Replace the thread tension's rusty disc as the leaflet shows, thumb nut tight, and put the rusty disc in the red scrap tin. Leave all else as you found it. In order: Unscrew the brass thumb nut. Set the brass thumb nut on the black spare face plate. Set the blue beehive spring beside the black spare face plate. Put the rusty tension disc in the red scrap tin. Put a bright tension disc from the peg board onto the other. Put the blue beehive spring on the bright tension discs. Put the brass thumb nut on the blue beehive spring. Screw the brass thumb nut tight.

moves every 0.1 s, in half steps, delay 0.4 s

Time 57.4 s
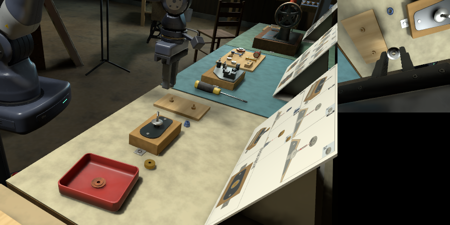C529 R507578429500600501448501414027e430485445

R489510450498512500500
R493514468500506500500
R496514484500504500500
hold
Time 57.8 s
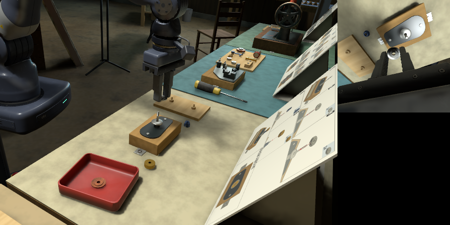C529 R503578410500600501436501423027e430487438

hold
R498498500
hold
R498500500
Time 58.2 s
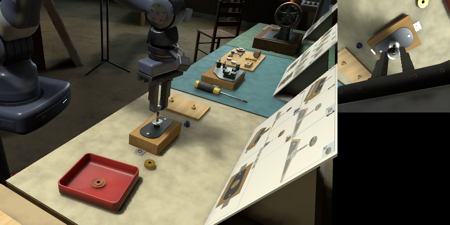C529 R502581404500600500432500427027e431488436

R500502500
R500504500
R500506500
R498508500
R498512500
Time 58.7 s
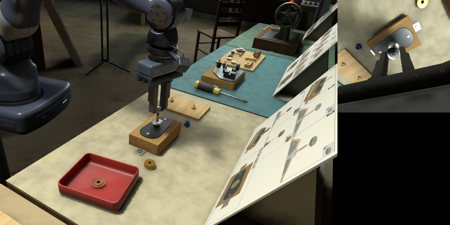C529 R502582404500600500432500427027e431488436

R498516500
R498520500
R498522500
R498520500
